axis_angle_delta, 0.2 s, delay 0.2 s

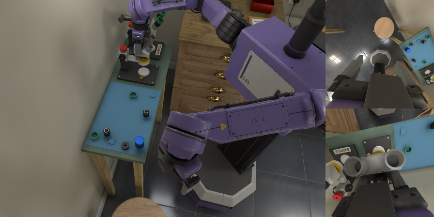R 321 -527 185, 0 1 -100, 68 73 1, 56. L 576 112 405, 0 0 -100, 0 -100 0, 94. Camera 749 259 1012, -34 -44 -83, -85 53 6

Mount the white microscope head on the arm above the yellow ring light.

right position: -0.1 0.1 -1.1; rotation: 0.74 0.66 0.12 0.1; gripper: 4.6
left position: 0.0 0.1 0.0; rotation: -0.61 -0.29 0.74 0.1
